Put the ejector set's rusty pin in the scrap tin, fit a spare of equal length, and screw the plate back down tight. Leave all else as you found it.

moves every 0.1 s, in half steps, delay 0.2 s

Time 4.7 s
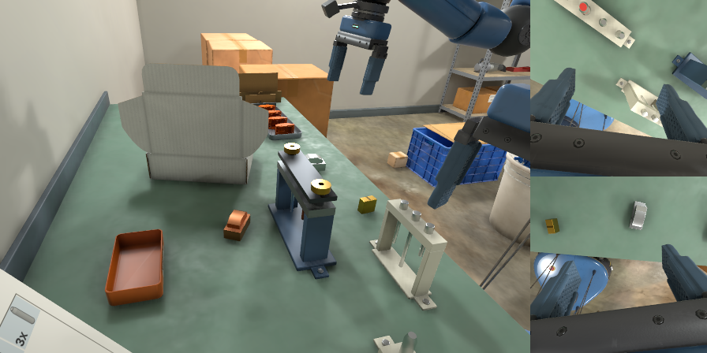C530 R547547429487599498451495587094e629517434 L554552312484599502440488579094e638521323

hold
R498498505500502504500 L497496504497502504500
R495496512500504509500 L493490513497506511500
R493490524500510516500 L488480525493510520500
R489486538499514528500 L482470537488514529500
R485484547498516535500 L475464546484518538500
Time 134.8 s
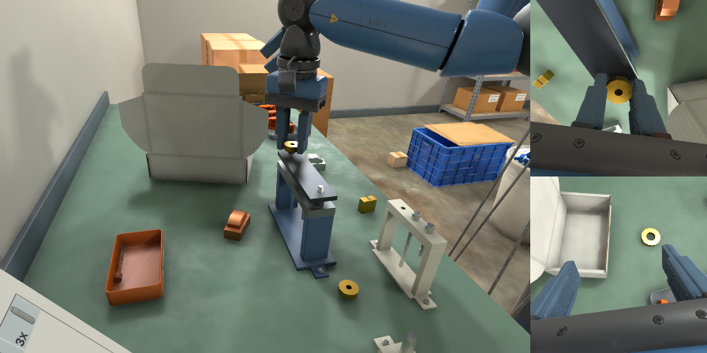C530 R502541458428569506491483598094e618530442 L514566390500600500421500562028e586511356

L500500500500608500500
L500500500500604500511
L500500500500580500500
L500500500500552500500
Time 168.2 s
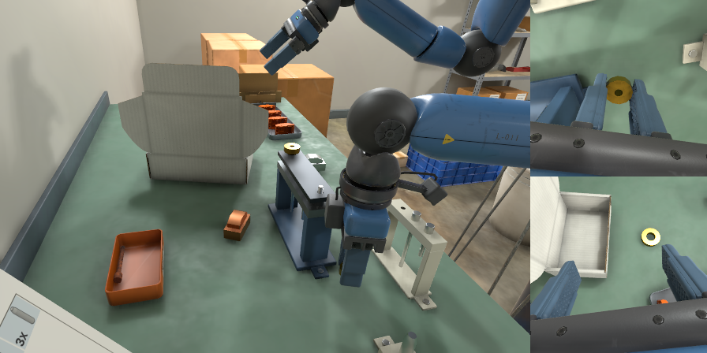C530 R502541458428569506491483598094e618530442 L532590339500600500503500400028e612528333

L495460512500406500500
L495460512500404500500
L495458512500402500500
L496456514500400500500
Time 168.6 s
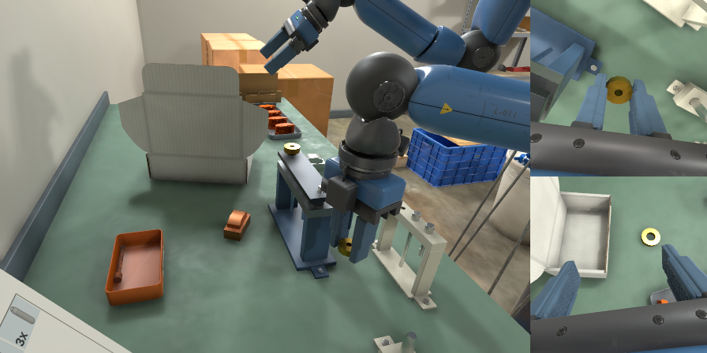C530 R502541458428569506491483598094e618530442 L531580342500600500575500434028e611528334

L496458514500402500500
L495460512500404500500
L495462512500406500500
L493464517500406500500
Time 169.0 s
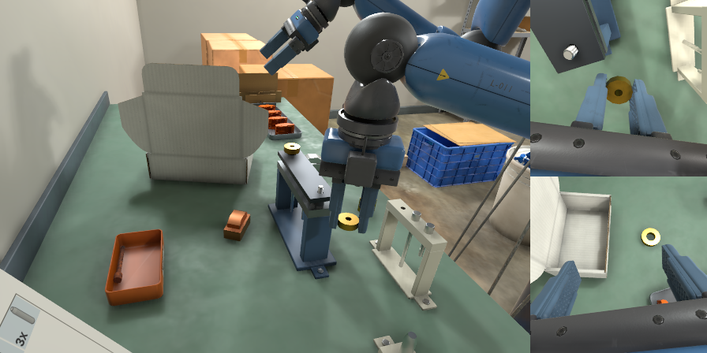C530 R502541458428569506491483598094e618530442 L530572344500600499600500493028e608527335

L492468523500404500500
L490474528500404500500
L488480532500408500500
L488484532500416500500
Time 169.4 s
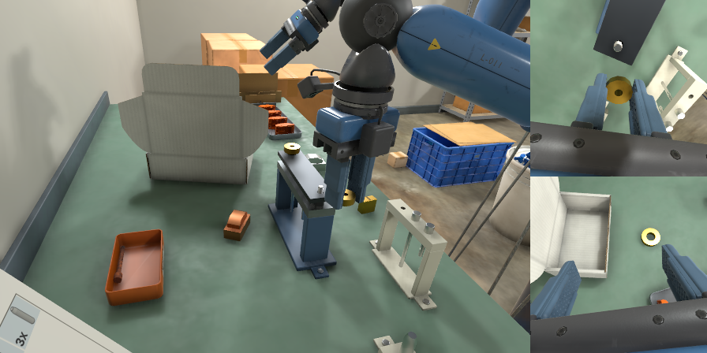C530 R502541458428569506491483598094e618530442 L528565349500600499580500560028e605525337

L491488525501436502500
L494492515501460502500
L497496506500482500500
L501500502500494500500
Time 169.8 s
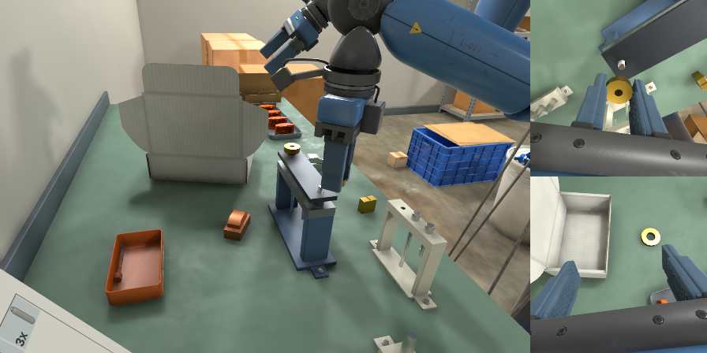C530 R502541458428569506491483598094e618530442 L526563354500600500542500591028e602524339

L502500499
hold
hold
L495500503
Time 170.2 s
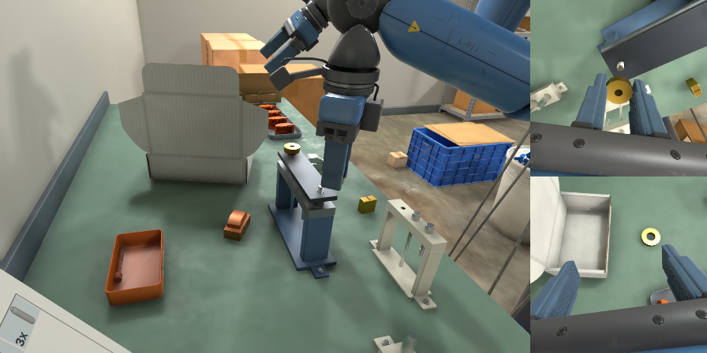C530 R502541458428569506491483598094e618530442 L526563355500600500540500592028e602524339

L488502504
L482502505
L481502506
L487504505
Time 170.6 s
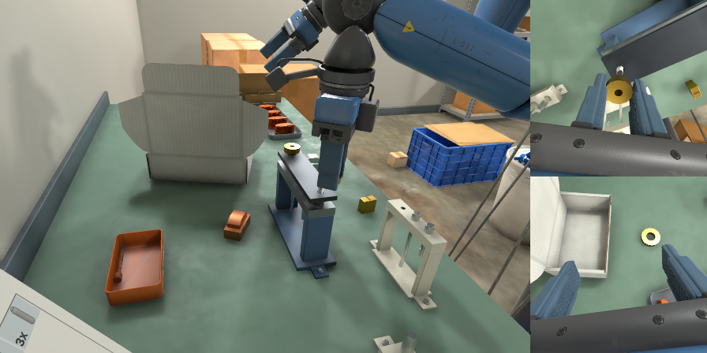C530 R502541458428569506491483598094e618530442 L523563355500600500540500592028e600523339

L495506503
L498508501
L500510500
L502510499
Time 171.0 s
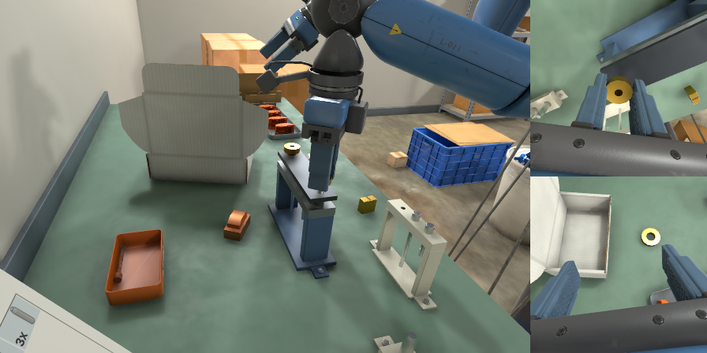C530 R502541458428569506491483598094e618530442 L522565356500600500540500592028e598522340

L500508500
L500504500
hold
hold
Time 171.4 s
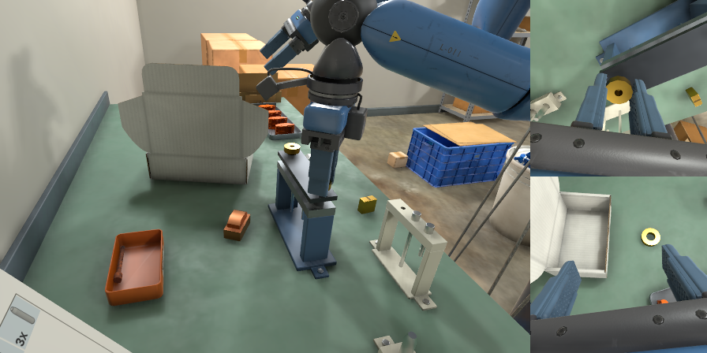C530 R502541458428569506491483598094e618530442 L522566356500600500540500592028e599522339

L500500500500546500500
L500500500500590500500
L500500500500606500500
L500500500500608500500
L500500500500608500500
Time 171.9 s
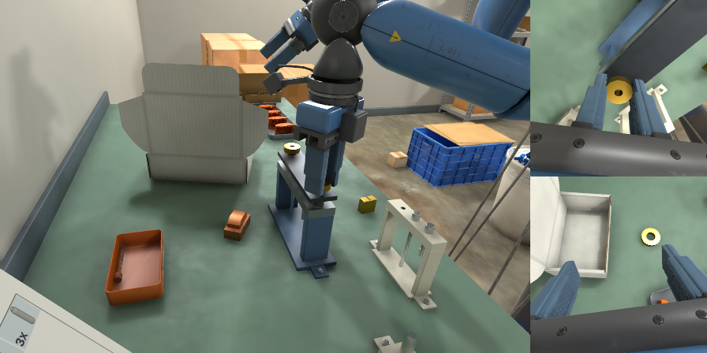C530 R502541458428569506491483598094e618530442 L522566356500600500581500559028e599523339

L500500500500608500500
L500500500500610500500
L500500500499608498500
L500500500500608500500
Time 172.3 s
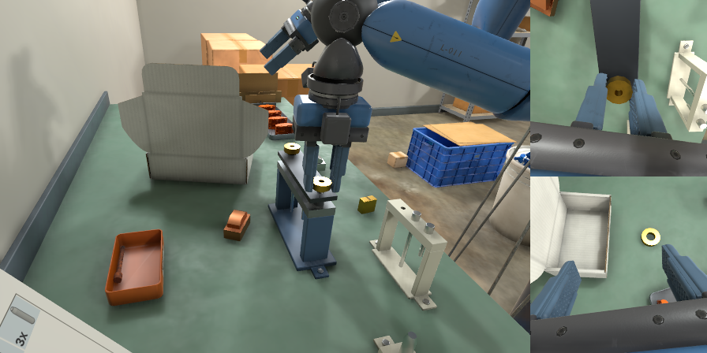C530 R502541458428569506491483598094e618530442 L522566356500600500598500480028e599523339

L500500500500608500500
L500500500500608500500
L500500500500608500500
L500500500500608500500
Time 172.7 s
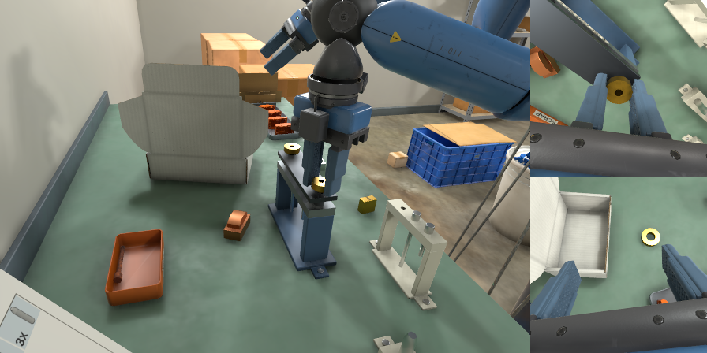C530 R502541458428569506491483598094e618530442 L522567356500600500552500415028e599523339

L500502500500608500500
L500502500500608500500
L500502500500608500500
L500502500500610500500
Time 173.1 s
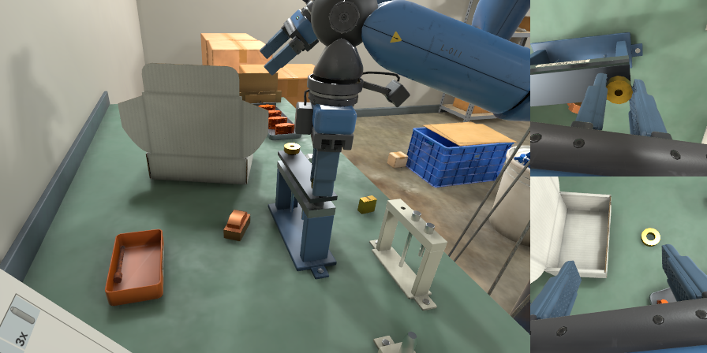C530 R502541458428569506491483598094e618530442 L522567356500600500474500403028e599523339

L500502500500610500500
L500502500500608500500
L500502500500608500500
L500502500500608500500
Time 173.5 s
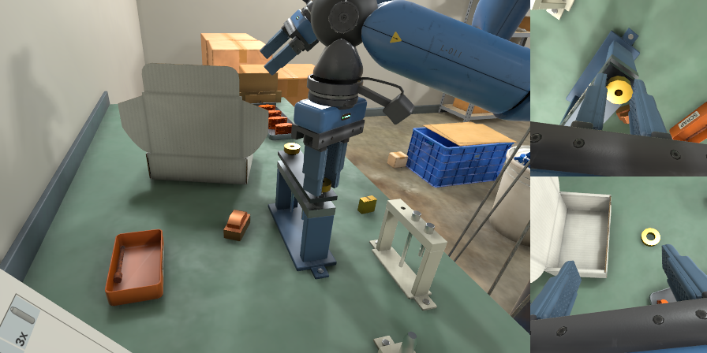C530 R502541458428569506491483598094e618530442 L522567356500600500407500463028e599522339

L500502500500608500500
L500502500500608500500
L500502500500608500500
L500502500500608500500
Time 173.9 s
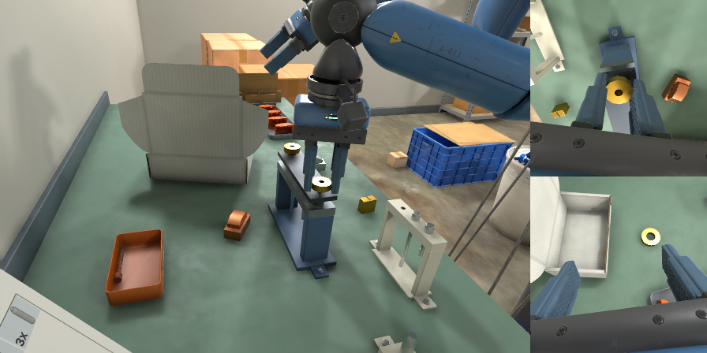C530 R502541458428569506491483598094e618530442 L522567356500600500406500533028e599522339

L500502500500608500500
L500502500500608500500
L500502500500604500511
L500502500500580500500
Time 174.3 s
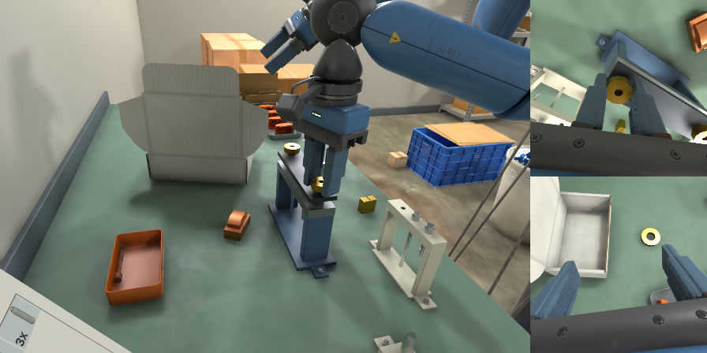C530 R502541458428569506491483598094e618530442 L522567356500600500469500595028e599522339

L500502500500552500500
L500502500500526500500
hold
hold
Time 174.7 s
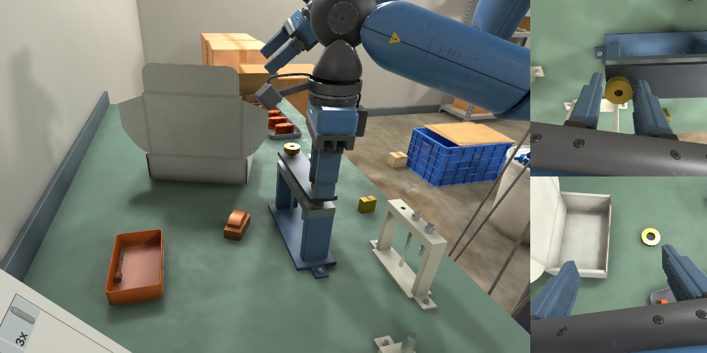C530 R502541458428569506491483598094e618530442 L522567356500600500502500600039e599522339

hold
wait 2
L500498500500456500500
L500498500500410500500
L500500500500394500500
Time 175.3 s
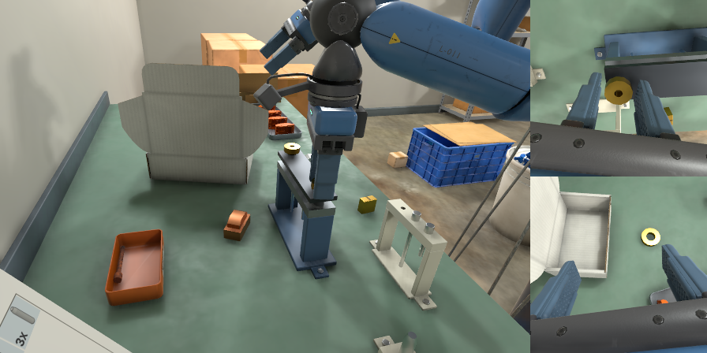C530 R502541458428569506491483598094e618530442 L522567356500600500479500598039e599522339

L500500500500394500500
L500500500500394500500
L500498500500392500500
L500498500500392500500
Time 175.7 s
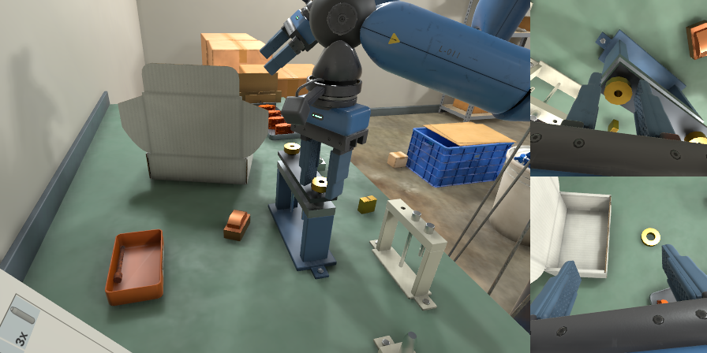C530 R502541458428569506491483598094e618530442 L522567356500600500421500561039e599522339

L500498500500394500500
L500500500500394500500
L502500499500392500500
L502500499500394500500
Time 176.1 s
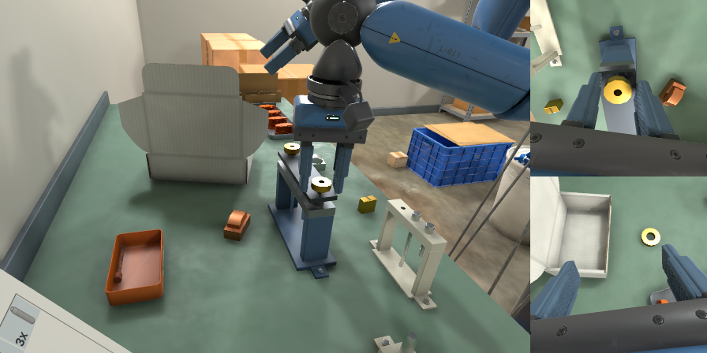C530 R502541458428569506491483598094e618530442 L522567356500600500401500484039e599522339

L500498500500394500500
L500500500500394500500
L500500500500394500500
L500500500500392500500
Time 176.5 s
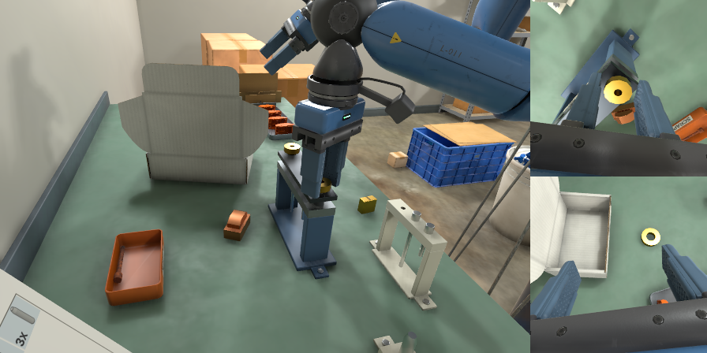C530 R502541458428569506491483598094e618530442 L522567356500600500443500418039e599523339

L500498500500392500500
L502498499500394500500
L502498499500394500500
L501500502500394500500
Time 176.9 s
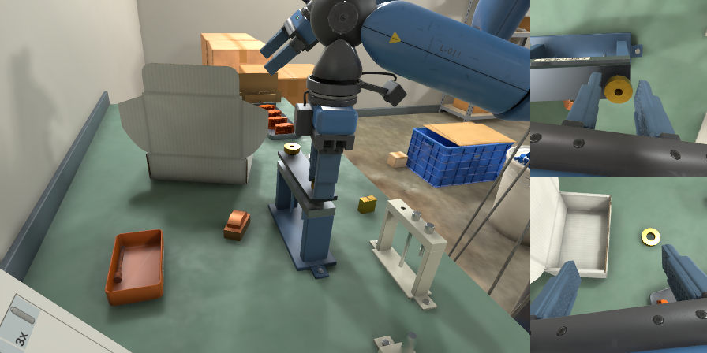C530 R502541458428569506491483598094e618530442 L522567356500600500520500402039e599523339

L500500500500394500500
L500500500500394500500
L500498500500394500500
L500498500500392500500
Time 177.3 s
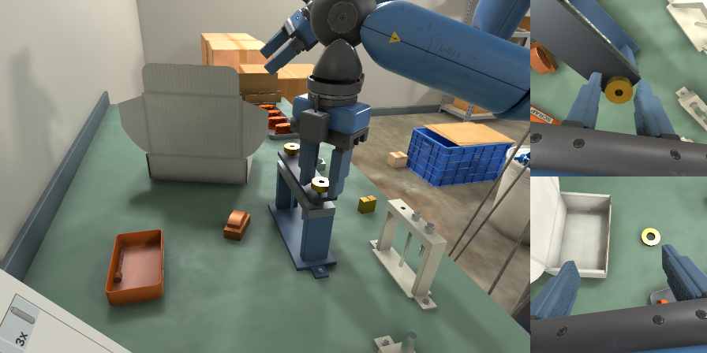C530 R502541458428569506491483598094e618530442 L522567356500600500590500456039e599522340

L500500500500392500500
L500500500500394500500
L500498500500394500500
L502498499500392500500
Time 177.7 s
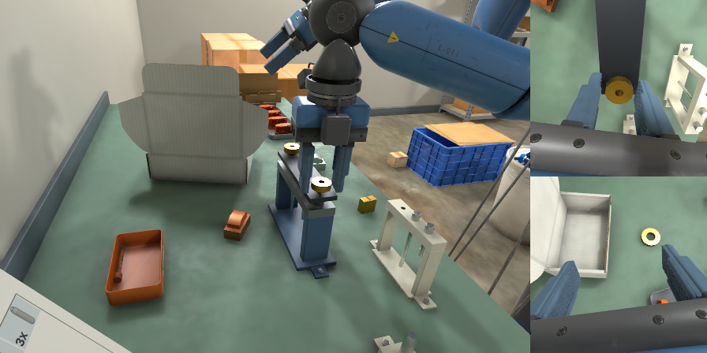C530 R502541458428569506491483598094e618530442 L522567356501600500597499525039e598522340

L500500500498398501483
L500500500498422501500
L501498502501448502500
L502500499500474500500
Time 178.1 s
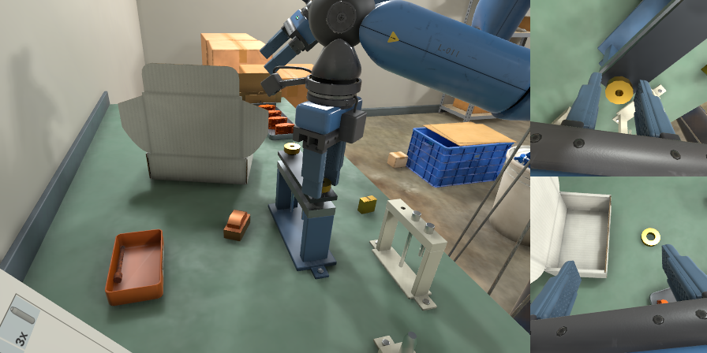C530 R502541458428569506491483598094e618530442 L522567356500600500556500583039e598522340

L502500499500492500500
hold
L500500500500500500493
L500500500500500500504
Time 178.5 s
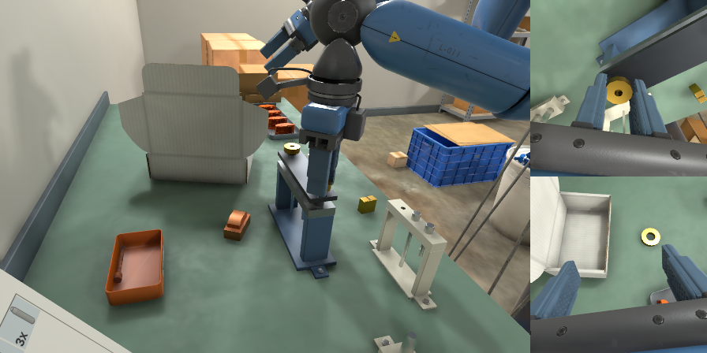C530 R502541458428569506491483598094e618530442 L522567356500600500545500589028e599522339

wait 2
L502500499500546500500
L502500499500590500500
L502500499500606500500
L500500500500606500500
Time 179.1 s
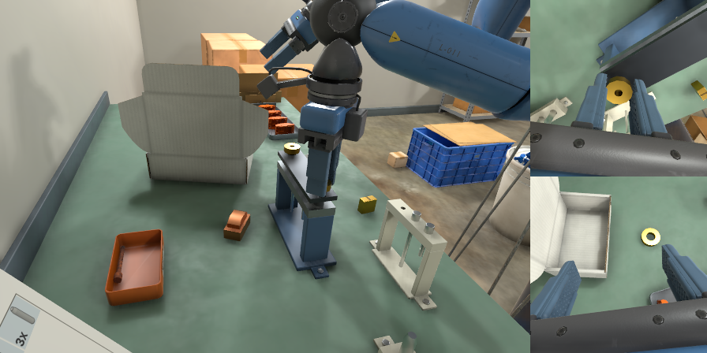C530 R502541458428569506491483598094e618530442 L522567356500600500565500576028e599522339

L500500500500606500500
L499500498500608500500
L499500498500608500500
L499500498500606500500
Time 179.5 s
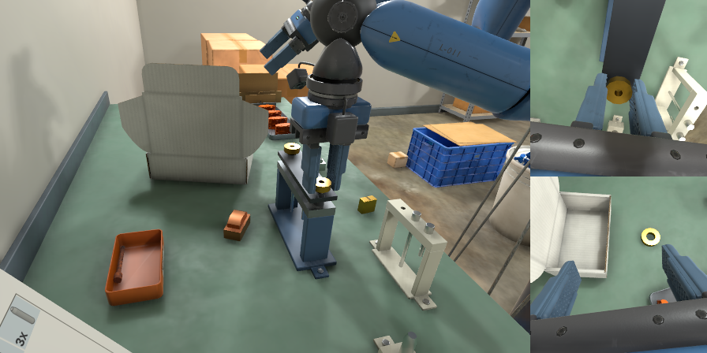C530 R502541458428569506491483598094e618530442 L522567356500600500600500506028e599522340

L499500498500606500500
L499500498500608500500
L499500498500608500500
L499500498500606500500
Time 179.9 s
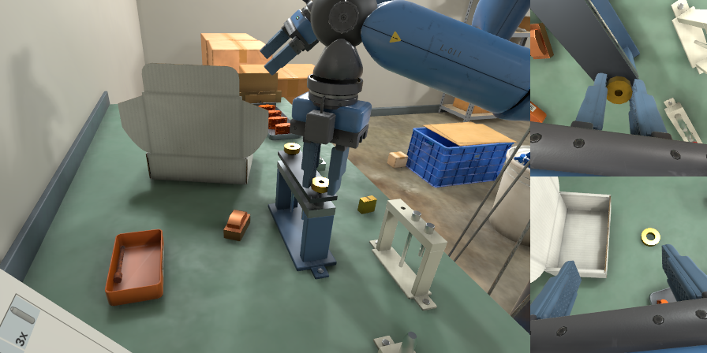C530 R502541458428569506491483598094e618530442 L522567356500600500566500424028e599523339

L497500499500606500500
L497500499500608500500
L497500499500608500500
L498500501500606500500
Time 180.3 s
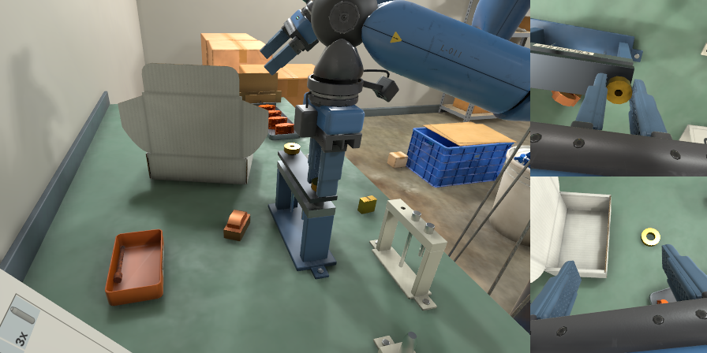C530 R503541458428569506491483598094e618530442 L522567356500600500501500400028e599522339

L498500501500606500500
L498500501500608500500
L498500501500608500500
L498500501500606500500
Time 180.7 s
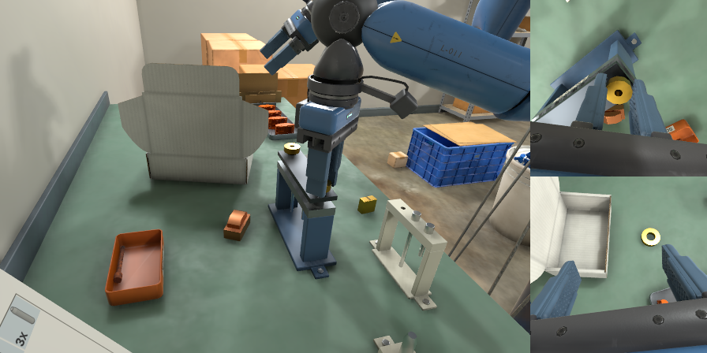C530 R502541458428569506491483598094e618530442 L522567356500600500428500430028e599523339

L498500501500606500500
L498500501500606500500
L498500501500608500500
L500500500500608500500
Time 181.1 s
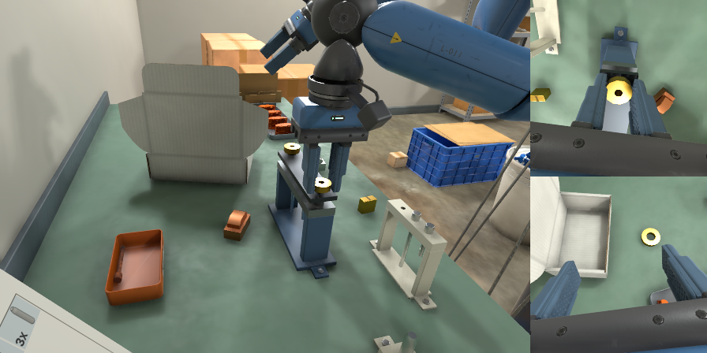C530 R502541458428569506491483598094e618530442 L522567356500600500400500504028e599523339

L501500502500608500500
L501500502500606500500
L501500502500606500500
L501500502500602500511
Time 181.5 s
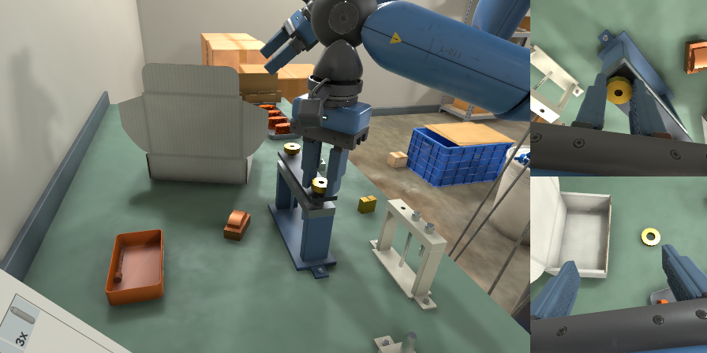C530 R502541458428569506491483598094e618530442 L522567356500600500434500575028e599523339

L500500500500578500500
L500500500500552500500
L500500500500526500500
L500500500500508500500
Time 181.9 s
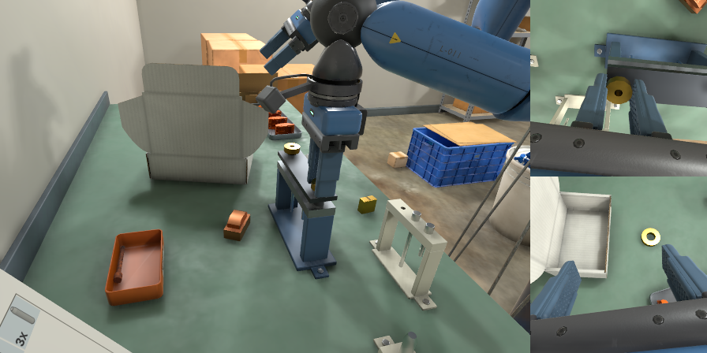C530 R502541458428569506491483598094e618530442 L522567356500600500498500600039e599522339

hold
hold
hold
hold
L502498499500456500500
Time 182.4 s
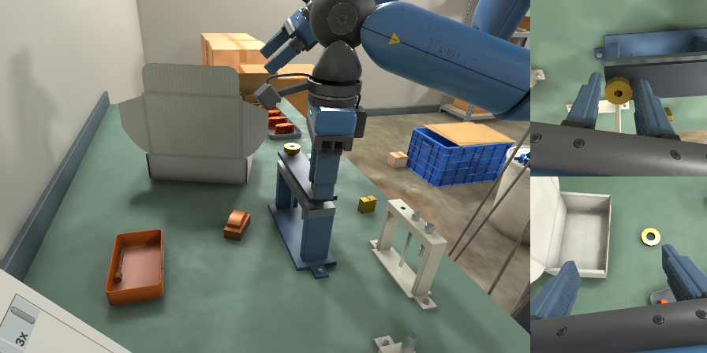C530 R502541458428569506491483598094e618530442 L522567356500600500502500600039e599522339

L502498499500410500500
L500500500500394500500
L501500502500394500500
L501500502500394500500
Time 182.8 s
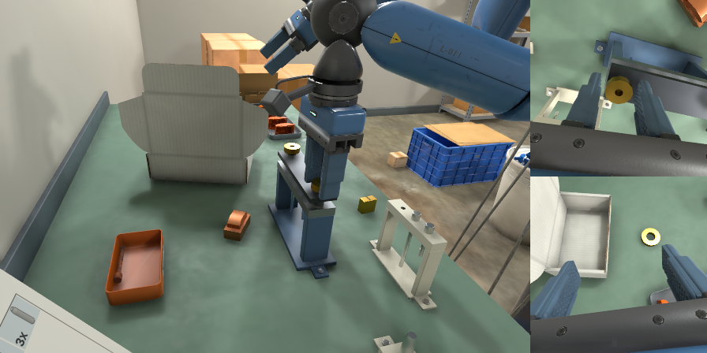C530 R502541458428569506491483598094e618530442 L522567356500600500451500587039e599523339

L500500500500394500500
L500500500500394500500
L500498500500394500500
L500498500500394500500
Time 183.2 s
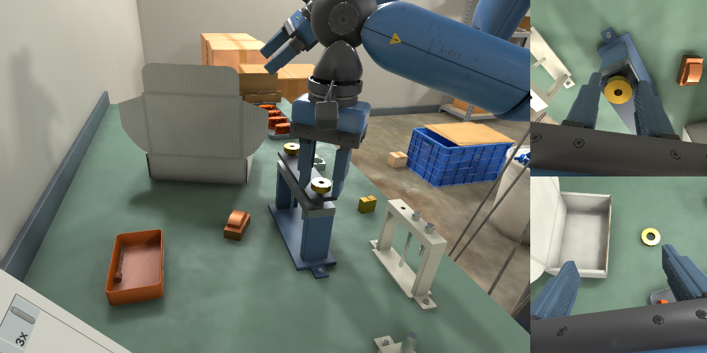C530 R502541458428569506491483598094e618530442 L522567356500600500403500525039e599523339

L500498500500394500500
L502500499500394500500
L502500499500394500500
L500500500500392500500
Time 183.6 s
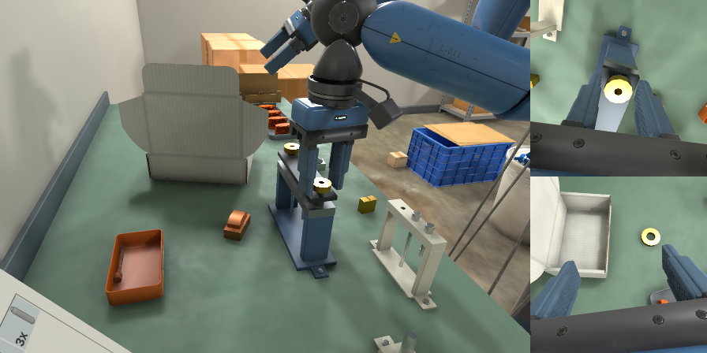C530 R502541458428569506491483598094e618530442 L522567356500600500421500439039e599523339

L500498500500392500500
L500498500500394500500
L500500500500394500500
L500500500500394500500
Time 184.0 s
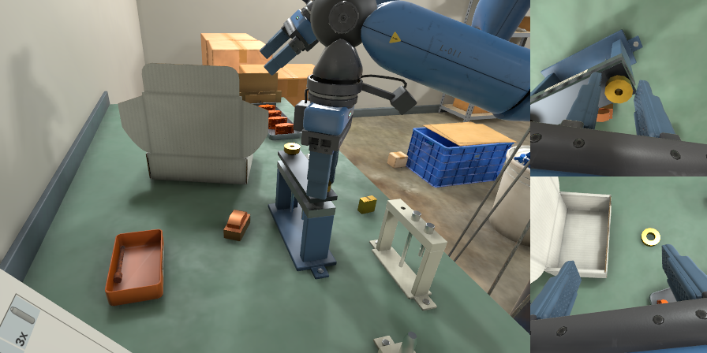C530 R502541458428569506491483598094e618530442 L522567356500600500480500402039e599522340

L500498500500394500500
L502498499500394500500
L502500499500392500500
L500500500501392502500
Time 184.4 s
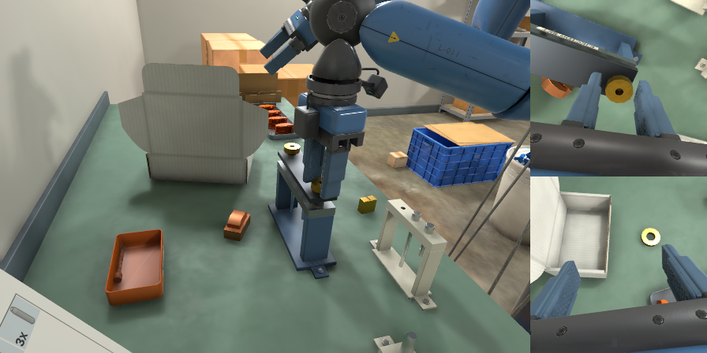C530 R502541458428569506491483598094e618530442 L522567356500600500557499418039e599522340

L500498500501394502500
L500498500500394500500
L500500500500394500500
L500500500500394500500
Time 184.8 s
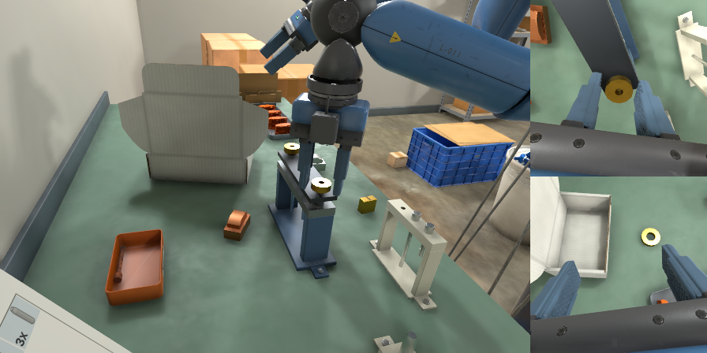C530 R502541458428569506491483598094e618530442 L522567356500600500599500485039e599522340

L502500499500398500483
L500498500500420500500
L500498500500448500500
L500500500500474500500
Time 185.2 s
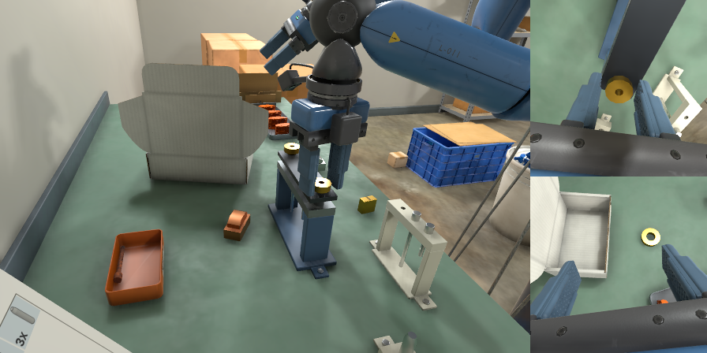C530 R502541458428569506491483598094e618530442 L522567356500600500582500558036e599522339

L500500500
hold
L500500500500500500493
L500500500500500500504
